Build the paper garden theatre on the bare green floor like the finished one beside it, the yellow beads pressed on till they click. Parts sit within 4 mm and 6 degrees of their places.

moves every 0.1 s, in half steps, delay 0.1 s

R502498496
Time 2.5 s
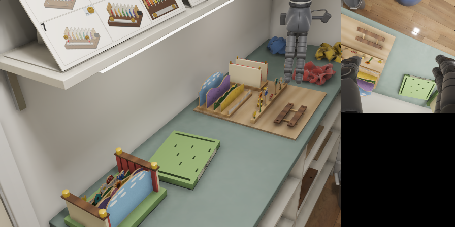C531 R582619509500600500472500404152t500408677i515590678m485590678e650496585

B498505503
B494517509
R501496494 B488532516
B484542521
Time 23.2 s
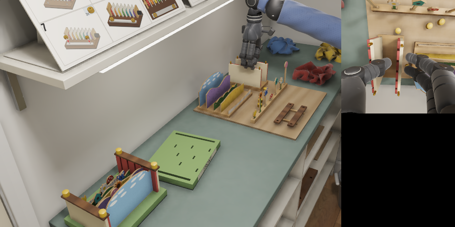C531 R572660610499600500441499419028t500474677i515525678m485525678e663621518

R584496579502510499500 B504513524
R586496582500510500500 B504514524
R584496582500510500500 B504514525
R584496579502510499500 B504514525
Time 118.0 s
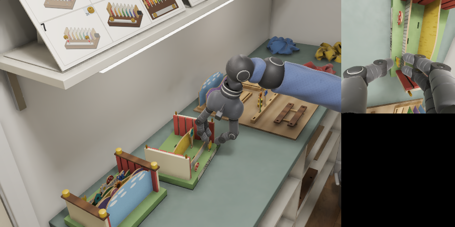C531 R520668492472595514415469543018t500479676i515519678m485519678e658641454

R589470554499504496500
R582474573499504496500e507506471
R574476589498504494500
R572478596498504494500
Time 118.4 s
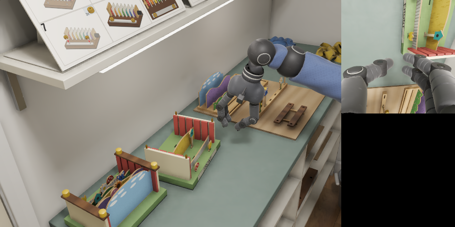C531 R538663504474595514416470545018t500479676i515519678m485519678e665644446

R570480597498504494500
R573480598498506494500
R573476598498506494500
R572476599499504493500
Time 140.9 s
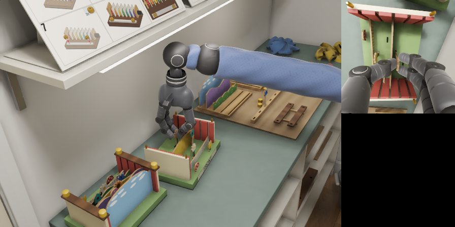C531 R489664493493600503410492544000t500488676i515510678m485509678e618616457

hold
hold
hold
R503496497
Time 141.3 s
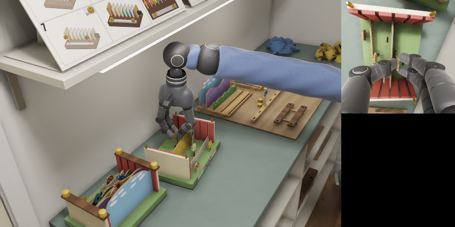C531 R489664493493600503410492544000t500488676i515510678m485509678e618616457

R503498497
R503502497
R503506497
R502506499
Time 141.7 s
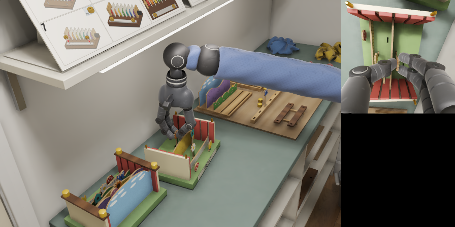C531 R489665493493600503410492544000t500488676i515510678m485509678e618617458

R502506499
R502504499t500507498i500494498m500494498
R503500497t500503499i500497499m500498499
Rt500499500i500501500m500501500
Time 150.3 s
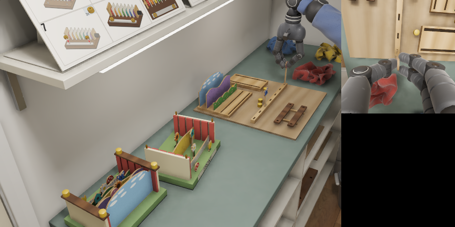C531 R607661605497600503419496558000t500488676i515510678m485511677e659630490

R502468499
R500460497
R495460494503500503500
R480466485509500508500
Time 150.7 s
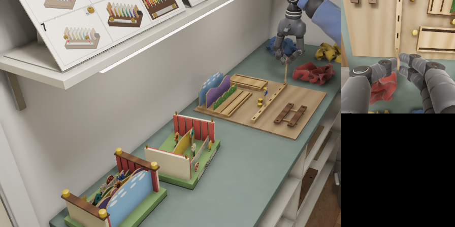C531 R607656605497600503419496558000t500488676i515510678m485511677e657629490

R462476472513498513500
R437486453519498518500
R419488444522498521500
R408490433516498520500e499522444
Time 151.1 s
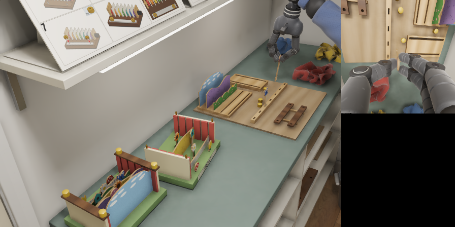C531 R596652599487598514419481556000t500488676i515510678m485511677e655631483

R405484430511496517500e486510454
R406482427506496513500
R406482427500496510500
R404482426499496511500
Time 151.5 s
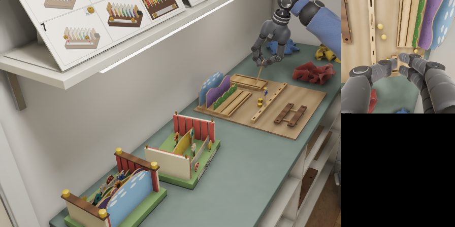C531 R573649582476595520421469552000t500488676i515510678m485511677e653635470

R403484427502496512500
R404492426504496512500
R404498426506496513500
R404502426506496513500
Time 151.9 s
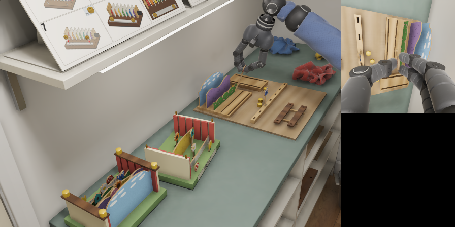C531 R555647569470593522422463550000t500488676i515510678m485511677e652636466

R406502427506496513500
R404504428506496513500
R402506430504496512500
R401504434503496510500
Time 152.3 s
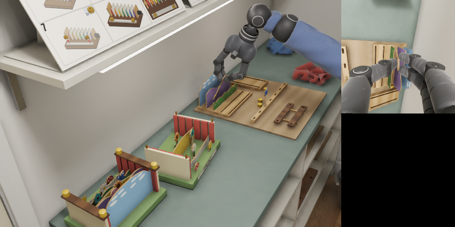C531 R534648554462589525424454546000t500488676i515510678m485511677e656637467

R396502437503496510500
R394502439
R394502441502496506500
R397502436
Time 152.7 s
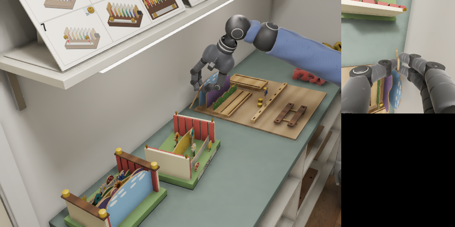C531 R508650540457587526425450543000t500488676i515510678m485511677e651632475

R405506430500496503500
R414510418495496497500
R425512414491496489500
R445510413487496477500
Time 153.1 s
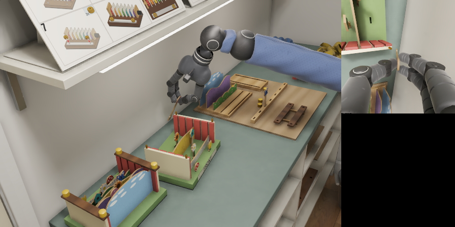C531 R492653526458588523423452543000t500488676i515510678m485511677e642628476

R469508420482496465500
R490502433479496458500
R502500445478496456500
R508496463481496464500
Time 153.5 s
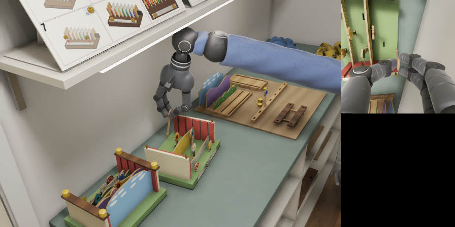C531 R486656509485598509413483545000t500488676i515510678m485511677e619615466

R510494477487498474500
R508494488493500488500
R505494496496500495500
hold
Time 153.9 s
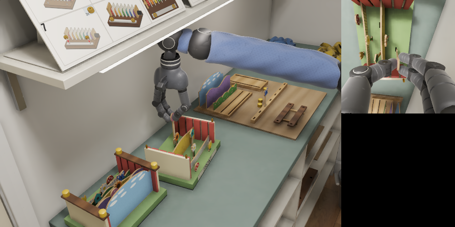C531 R487656506496600502411496545000t500488676i515510678m485511677e612609464

R502496499
hold
hold
hold
R503496500
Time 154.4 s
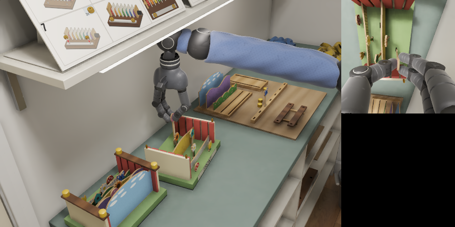C531 R487656506497600502411497545000t500488676i515510678m485511677e612609464

hold
hold
hold
R505498493503512503500
R508498491503522503500
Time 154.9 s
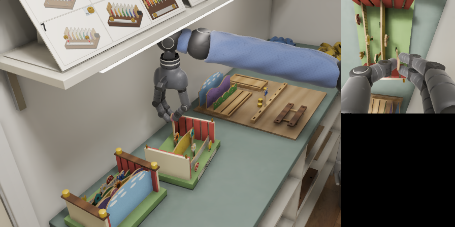C531 R487656506497600502411496545000t500488676i515510678m485511677e612609464

R507500492503518503500
R503500497
R502502499
R502502499
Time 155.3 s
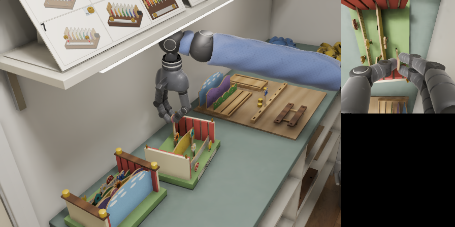C531 R488657506495600504416494554000t500488676i515510678m485511677e614611464

R503502497
R503502497
R503504497
R503504497
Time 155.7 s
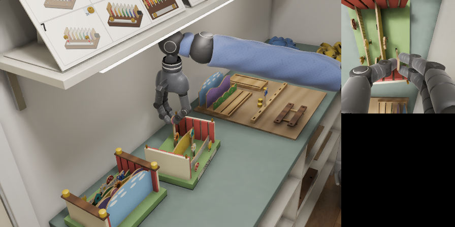C531 R488658506495600504416494554000t500488676i515510678m485511677e614611464

hold
hold
hold
R503496500
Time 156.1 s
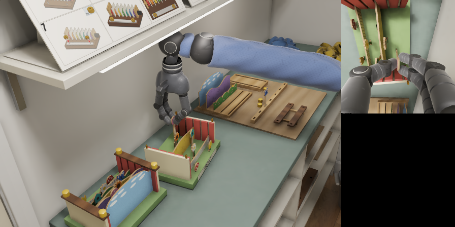C531 R488658505495600504416494554000t500489676i515510678m485511677e614611464

R504492499
R504490499498500501500
hold
R503492497498500501500
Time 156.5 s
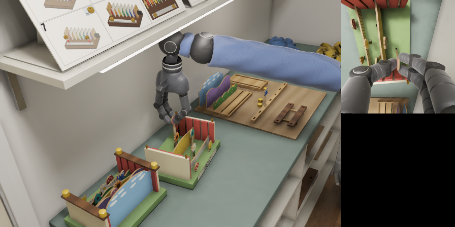C531 R488658506495600503416494554000t500489676i515510678m485511677e614611464

hold
R502498499
R502500499
R502500499
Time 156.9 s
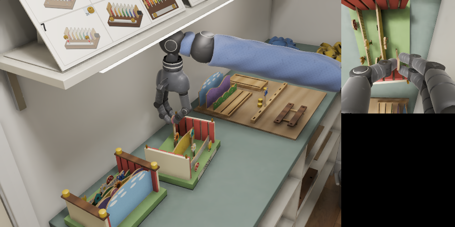C531 R488658506495600503416494554000t500489676i515510678m485511677e614611463

R503502497
R503504497
R503506497
hold
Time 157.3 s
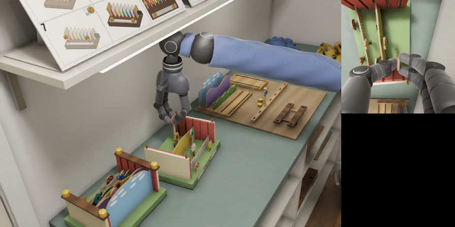C531 R488658506494600503416494554000t500489676i515510678m485511677e614611464

hold
hold
hold
hold
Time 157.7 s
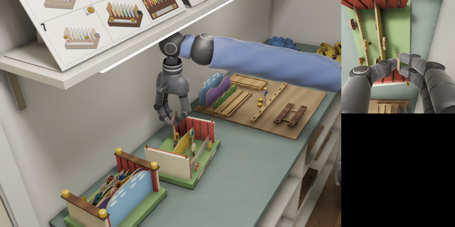C531 R488660506495600503416494554000t500489676i515510678m485511677e614612464

hold
hold
R503496497
hold
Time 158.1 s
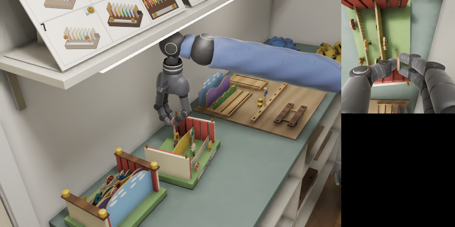C531 R488660506495600503416494554000t500489676i515510678m485511677e615612464

hold
R503498497
R503502497
R504506499
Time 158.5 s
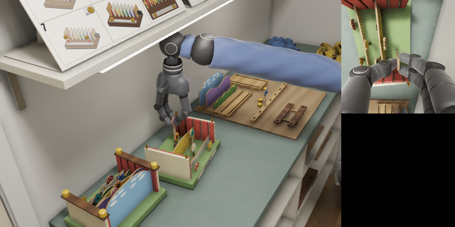C531 R488660505495600503416494554000t500489676i515510678m485511677e615612464

R504508499
R503508497
R503506497
R503504497t500504498i500496499m500497499
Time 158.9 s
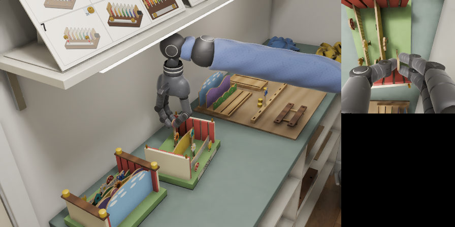C531 R488661505495600503416494554000t500489676i515510678m485511677e615612464

Rt500499500i500499500m500499500
Rt500498500i500502500m500501500
Rt500497500i500503500m500503500
Rt500497500i500505500m500504500
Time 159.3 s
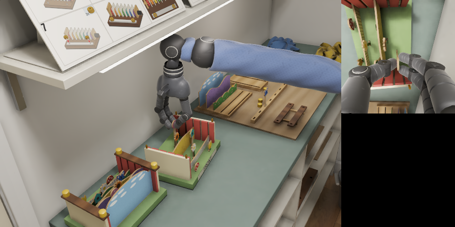C531 R488662505495600503416494554002t500486676i515510678m485512678e615612464

hold
Rt500498500i500504500
Rt500498500
Ri500502500m500501500
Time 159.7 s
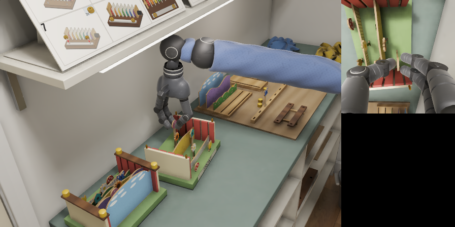C531 R488663505495600503416494554009t500484676i515515678m485516678e615612464

hold
hold
hold
hold
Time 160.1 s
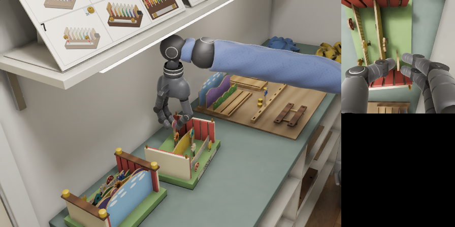C531 R488663505495600503416494554011t500482676i515516678m485516678e615612464

R502478499
R503460500
R503454500
R504462499500500503500
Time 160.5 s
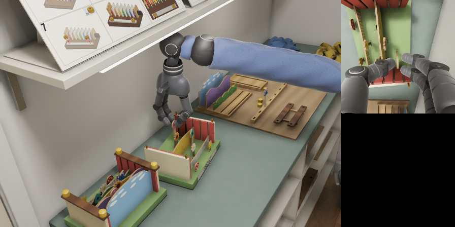C531 R488658506494600503416494554011t500482676i515516678m485516678e615612463

R508476507499502508500
R514494514499502511500
R520508525497502515500
R524510530493502521500t500497500i500503500m500503500
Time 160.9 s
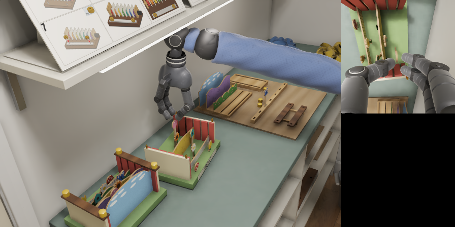C531 R489655507490599502417490555011t500482676i515516678m485516678e617614462

R528500531492502522500
R534490529491502520500i500502500
R541486526488500514500
R550496521485498510500
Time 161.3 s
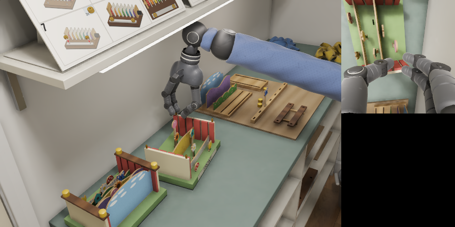C531 R494655514475597496420482557017t500480676i515519678m485519678e623620456

R565500527481498508500
R578500537475496504500
R583496549473496501500e457468481
R577492554474496500500e450458504
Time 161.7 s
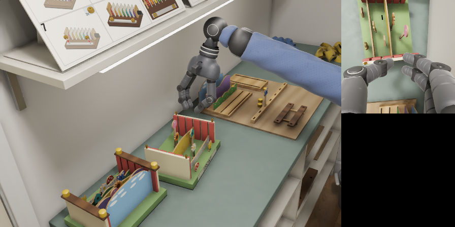C531 R507656520469593482420484558017t500480676i515519678m485519678e621621445

R559490548479498499500e458462521
R539488533483498498500e474472528
R520490515e488486527
hold
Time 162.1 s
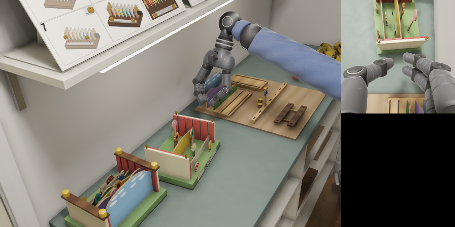C531 R519655529468589466419493559017t500479676i515519678m485519678e613614444

R502494499
R502494499
hold
hold
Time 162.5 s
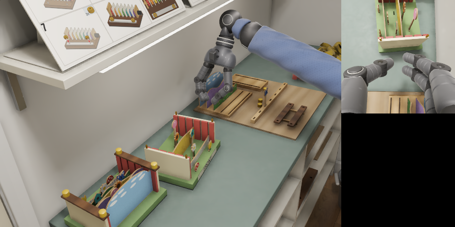C531 R520654530469589466419494558017t500479676i515519678m485519678e612613445

B500498500
B498491500
B496482500
B494473500
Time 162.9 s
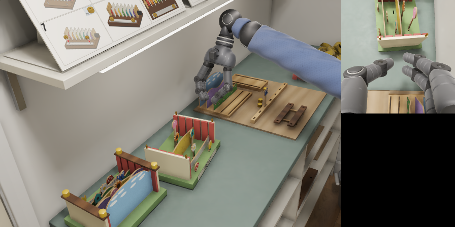C531 R520654531469589466419494558017t500479676i515519678m485519678e612613447

B492466500
B490460500
B490458500
B491458500
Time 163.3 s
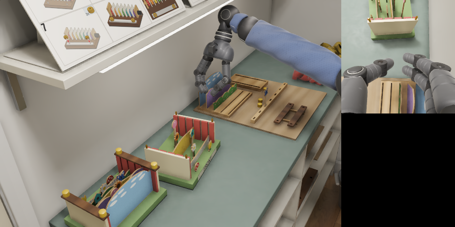C531 R521655548469589466419495558017t500479676i515519678m485519678e613613461

B491461500
B492465499
B493472499
B496481500
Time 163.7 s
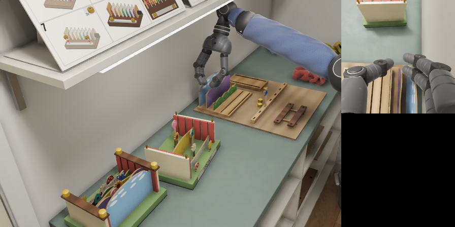C531 R522655563469589466419495559017t500479676i515519678m485519678e613613477

B498490500
hold
hold
hold
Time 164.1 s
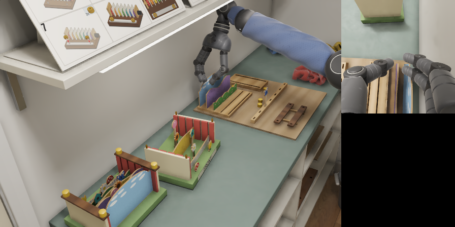C531 R522654567469589466419494558017t500479676i515519678m485519678e614613482

hold
hold
hold
hold
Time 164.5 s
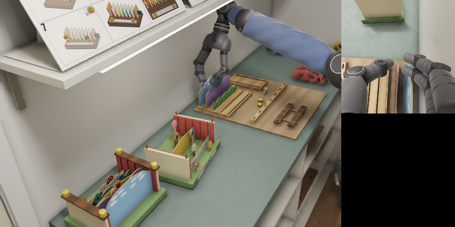C531 R522655567469589466419495559017t500479676i515519678m485519678e614613483

hold
R507492515497500505500
R512488537493502511500
R517482566487504516500
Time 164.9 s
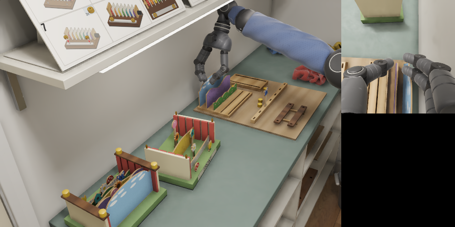C531 R522654569467587464419494559017t500479676i515519678m485519678e613613483

R521482581484504518500
R522482585481502518500
R521488571483500514500
R516494549484498505500
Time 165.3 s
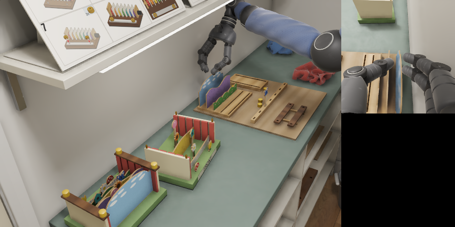C531 R526651587455576453421491561017t500479676i515519678m485519678e604601497

R513500526484496500500
R508510509490496498500
R505518503496498498500
R503516497
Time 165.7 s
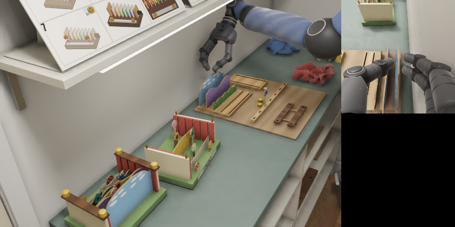C531 R527654591457572446420497560017t500479676i515519678m485519678e605598505

hold
hold
hold
hold
R503506500500504500500
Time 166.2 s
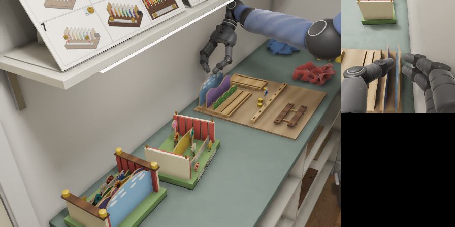C531 R528655591457572446420497560017t500479676i515519678m485519678e605599505

R504516502500508500500
R503524500
R503526497
R503528497
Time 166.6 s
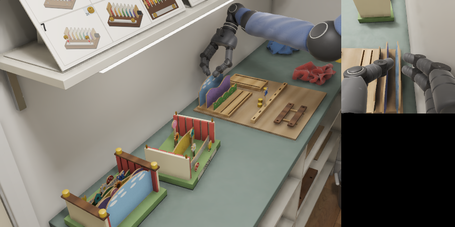C531 R528659591455572447422497563017t500479676i515519678m485519678e606600505

R502528499
R502524499
R503520497
R503510497
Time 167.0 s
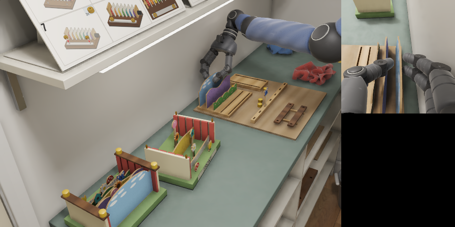C531 R528666591455572447422497563017t500479676i515519678m485519678e609603507

hold
hold
Rt500504500i500496500m500496500
hold
Ri500496500m500496500
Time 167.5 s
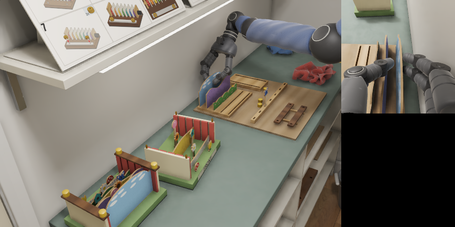C531 R528667591455572448422497563014t500481676i515517678m485518678e609603507

Rt500504500i500495500m500495500
Rt500504500
Ri500495500m500495500
Rt500504500i500495500m500495500
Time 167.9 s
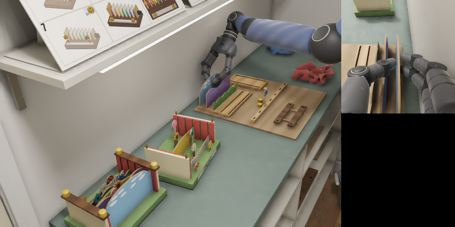C531 R528667591455572448422497563004t500486676i515512678m485513678e609603507

Rt500504500i500495500m500495500
Rt500501499i500499499m500499499
Rt500506497i500496498m500496498
Rt500510495i500493496m500493496
Rt500511495m500492496
Ri500492497m500492497
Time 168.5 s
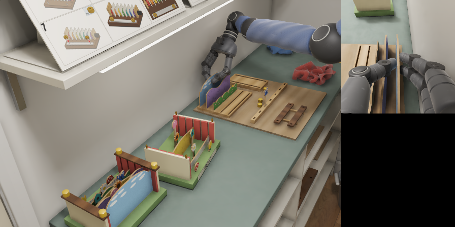C531 R528667591455572448422497563000t500488676i515509677m485510678e609603507

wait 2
R502480499m500492497
R503466497
R499458493501500502500
R496458483501500504500
